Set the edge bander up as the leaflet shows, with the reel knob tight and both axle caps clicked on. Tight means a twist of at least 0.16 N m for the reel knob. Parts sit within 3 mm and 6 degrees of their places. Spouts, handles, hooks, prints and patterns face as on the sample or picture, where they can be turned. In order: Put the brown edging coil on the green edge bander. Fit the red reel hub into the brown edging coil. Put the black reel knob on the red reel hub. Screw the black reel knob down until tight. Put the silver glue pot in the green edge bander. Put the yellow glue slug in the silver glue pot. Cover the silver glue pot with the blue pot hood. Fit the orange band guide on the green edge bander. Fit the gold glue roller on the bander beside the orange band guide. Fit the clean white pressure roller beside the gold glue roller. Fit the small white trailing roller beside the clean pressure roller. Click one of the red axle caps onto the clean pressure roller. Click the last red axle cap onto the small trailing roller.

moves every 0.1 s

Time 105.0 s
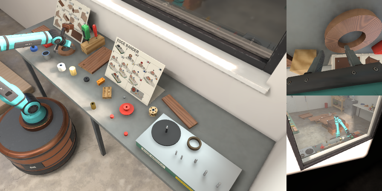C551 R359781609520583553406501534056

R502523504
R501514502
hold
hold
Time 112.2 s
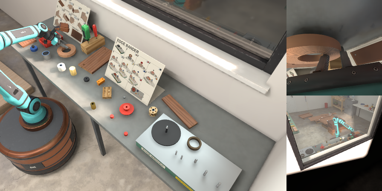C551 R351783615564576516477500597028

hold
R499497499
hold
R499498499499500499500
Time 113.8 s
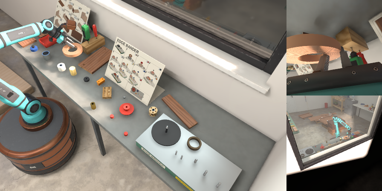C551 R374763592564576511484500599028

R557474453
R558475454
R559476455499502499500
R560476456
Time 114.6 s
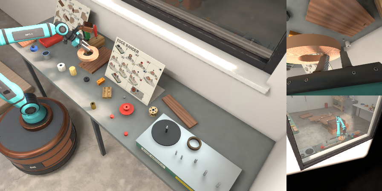C551 R409750566564576508487500599028

R528490482500502499500
hold
hold
hold
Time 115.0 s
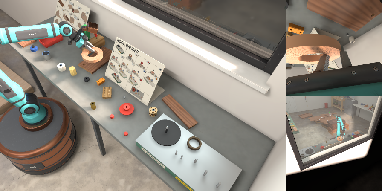C551 R417748562564576508489500599028

hold
R499498500499500500500
B498496500
B494488500
R500498498 B489478500
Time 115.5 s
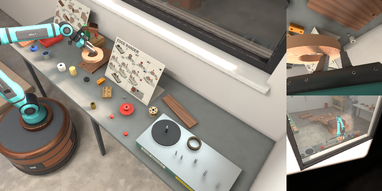C551 R417748560564576507489500599028

B484469501
B480462501
B477455501
B474448500
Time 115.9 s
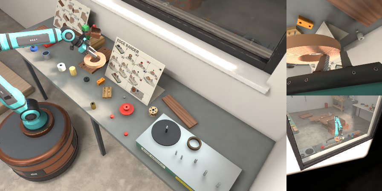C551 R424748545564576507489500599028

B471442500
B469438501
B467436501
B466434501
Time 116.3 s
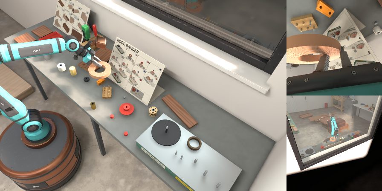C551 R435748521564576507489500599028

B466433501
B467434501
B468437501
B469440500
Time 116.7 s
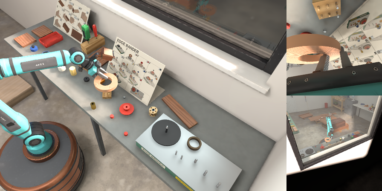C551 R448748494564576508488500599028

B472445500
B475450500
B479457501
B482465501
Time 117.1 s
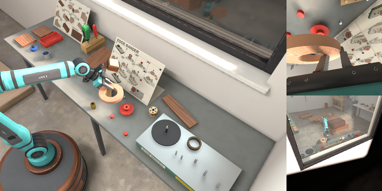C551 R456748475564576508488500599028

B486474501
B491483500
B496491500
hold
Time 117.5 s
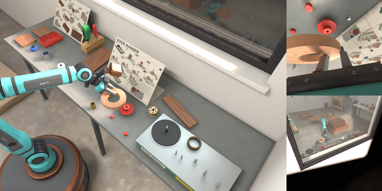C551 R461748465564576508488500599028

hold
hold
hold
R510495495500501500500
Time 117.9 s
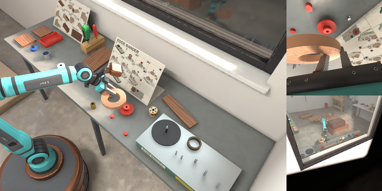C551 R461748465564576508488500599028

R523493491500502500500
R541490484499503500500
R554490478499504499500
R562490473499504499500
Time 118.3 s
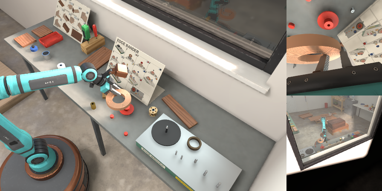C551 R470746461564577506490500600028

R566492470500504498500
R567495467
R568498466499503499500
R568501465499502499500
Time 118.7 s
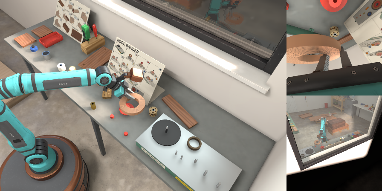C551 R491744452565576504494500600028

R567503465499502499500
R566505465
R565506465500502498500
R564509465
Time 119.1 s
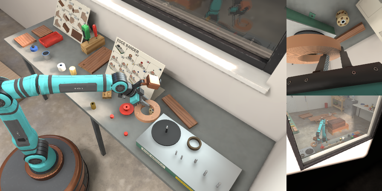C551 R510746442565576503495500600028

R561511465
R554512467499502499500
R546512471
R535511477499502499500
